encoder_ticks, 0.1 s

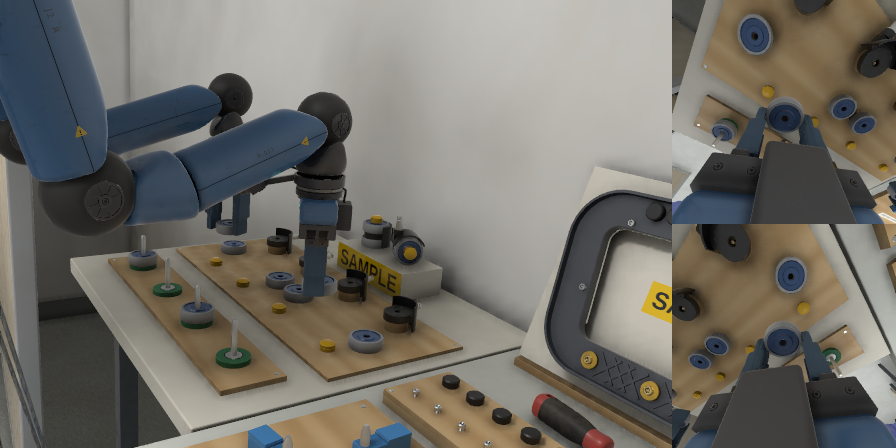R joints -7 9 99 0 -109 37, 486 -162 86, 0 0 -100, -49 -87 0, 48. L joints -11 9 100 0 -109 38, 482 137 86, 1 0 -100, 44 -90 0, 48. Torso joints 755. Base. Camera 19 -932 417, 52 81 -27, 85 -52 7
1963,2156,3180,2048,810,2468,48,1919,2154,3182,2045,812,2476,48,755,0,0,2048

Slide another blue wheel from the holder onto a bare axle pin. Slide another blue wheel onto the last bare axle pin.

1968,2080,3277,2048,788,2355,39,1865,2091,3264,2050,786,2429,38,755,0,0,2048
